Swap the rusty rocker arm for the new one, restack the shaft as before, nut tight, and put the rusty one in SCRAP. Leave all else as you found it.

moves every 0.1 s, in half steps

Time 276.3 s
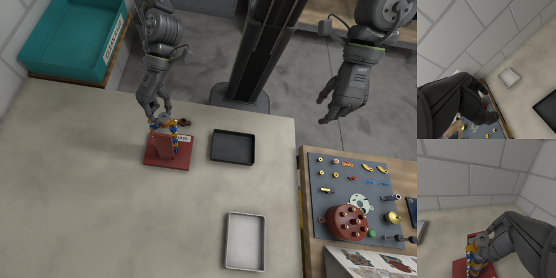C567 R483624316535586463427500431013t511522604i513557606m506537553r491534548l482534544e462575420 L573597310500600500511500599026t512487605i513435605m505463562r491466556l482467550e645524350

hold
Rt507516496m500500499r500501499l500501499
Rt504509498i501492498
Rt500501500i501500500m500500501r500499500l500499500
R506498500500500500500t500499500i500501500m500500501r500499501l500499501
Rt501498500i500501500
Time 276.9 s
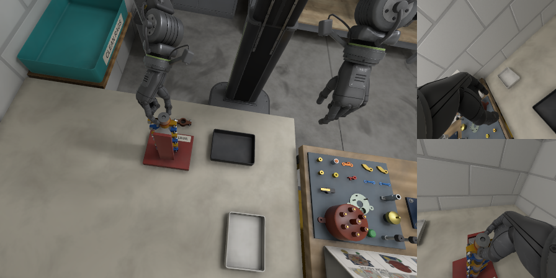C567 R483624315535586463427500431015t509520604i513559606m506537554r492534548l482534543e462575419 L573597310500600500511500599026t512487605i513435605m505463562r491466556l482467550e645524350

Rt502498500i500502500
Rt501498500i500502500
Rt501497500i500504500
Rm500500501
Rt501498500i500501500m500499504r500500502l501499503
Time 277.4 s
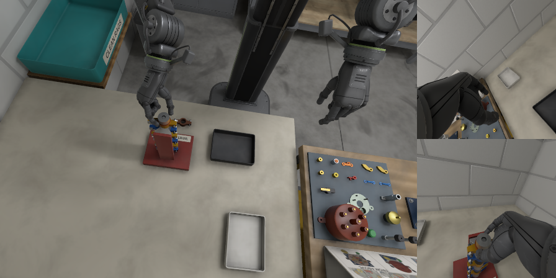C567 R483624315535586463427500431021t511516604i512563606m506537554r492534549l482534544e462575419 L573597310500600500511500599026t512487605i513435605m505463562r491466556l482467550e645524350

Rt501499500m500499506r500501504
R502498502500494500500t501500500m500499506r500500504l500499502
R502498500500482500500t501500500m500500505l500500501
R502498500500470500500r500500502l500500501
R500498500500462500500r500500502
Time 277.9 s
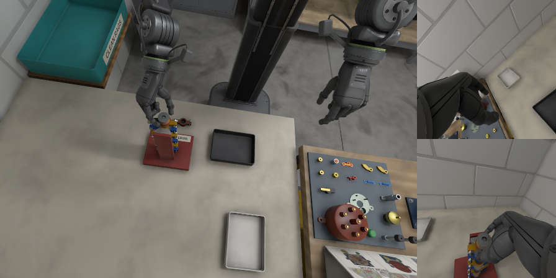C567 R483625315538586467435500424021t512516604i512563606m506536562r492534553l482533547e462574420 L573597310500600500511500599026t512487605i513435605m505463562r491466556l482467550e645524350

R498498500500456500500l500500501
R498496498500454500500r500500502l500500501
R500498498500454500500l500500501e498486488
R500496498498454500500l500500501
R500496498498456502500
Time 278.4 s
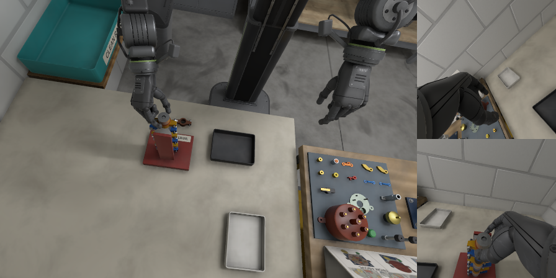C567 R483625315546586481461501408021t512516604i512563606m506536562r492534555l482533549e461571419 L573597310500600500511500599026t512487605i513435605m505463562r491466556l482467550e645524350

R500496498498456502500l501500501
R502496498498456500500
R504496500498460500500
R504496500500470500500
R504496502500482500500
